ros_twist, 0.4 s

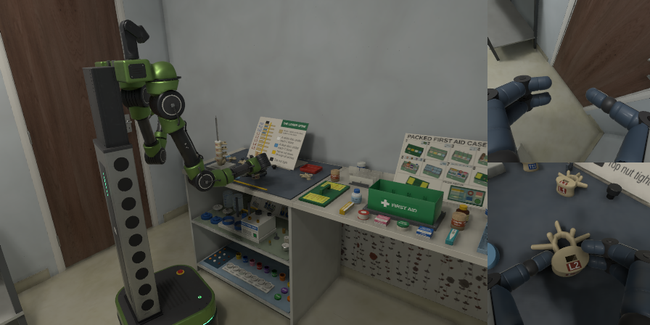R 615 -56 828, 58 58 -57, 78 -60 18, 36, tips 0 -27 129, 12 23 129, -12 29 131. L 196 624 1129, -62 52 -58, 45 85 27, 42, tips 0 30 130, 12 -28 130, -12 -29 131. Base. Camera -383 -1523 1507, 50 80 -32, 83 -55 -6

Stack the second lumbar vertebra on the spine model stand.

right_twist: {linear: {x: 0.039, y: 0.055, z: 0.151}, angular: {x: -0.13, y: -0.01, z: -0.09}}
right_gripper: {position: 0.021}
right_thumb: {thumb_x: 0.000, thumb_y: 0.000, thumb_z: 0.000}
right_index: {index_x: 0.000, index_y: 0.000, index_z: 0.000}
right_middle: {middle_x: 0.000, middle_y: 0.000, middle_z: 0.000}
left_twist: {linear: {x: 0.000, y: 0.000, z: 0.000}, angular: {x: 0.00, y: 0.00, z: 0.00}}
left_gripper: {position: 0.042}
left_thumb: {thumb_x: 0.000, thumb_y: 0.000, thumb_z: 0.000}
left_index: {index_x: 0.000, index_y: 0.000, index_z: 0.000}
left_middle: {middle_x: 0.000, middle_y: 0.000, middle_z: 0.000}
cmd_vel: {linear: {x: 0.000, y: 0.000}, angular: {z: 0.000}}
